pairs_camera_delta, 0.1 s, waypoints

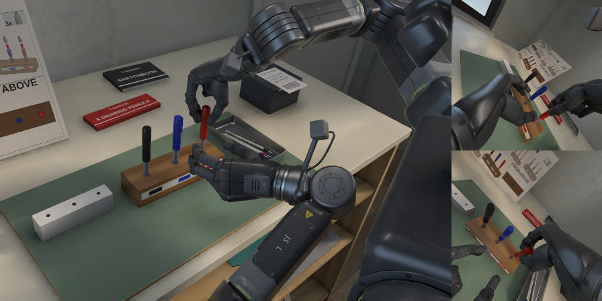R -39 -65 817, -12 79 60, -84 -40 36, 10, tips 16 33 124, 25 56 125, 7 60 125, -10 43 56, -22 42 51. L -22 -2 758, -50 -39 77, 87 -21 45, 45, tips 15 -17 125, 24 -77 126, 6 -77 126, -10 -40 66, -21 -39 60. Base. Camera 1376, 12 -79 -60

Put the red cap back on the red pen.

R: position x=+7 y=-27 z=-20 rotation rx=-0.1 ry=+0.0 rz=+0.0 grip=+29 thumb thumb_x=+0 thumb_y=-16 thumb_z=+0 index index_x=+0 index_y=+19 index_z=+0 middle middle_x=+0 middle_y=+16 middle_z=+0 ring ring_x=+0 ring_y=-2 ring_z=+3 little little_x=+0 little_y=-1 little_z=+3 | L: position x=+1 y=+4 z=-19 rotation rx=+0.2 ry=-0.1 rz=+0.1 grip=+1 thumb thumb_x=+0 thumb_y=+0 thumb_z=+0 index index_x=+0 index_y=+0 index_z=+0 middle middle_x=+0 middle_y=+0 middle_z=+0 ring ring_x=+0 ring_y=+0 ring_z=+0 little little_x=+0 little_y=+0 little_z=+0 | base forward=+0 left=+0 turn_left=+0.0
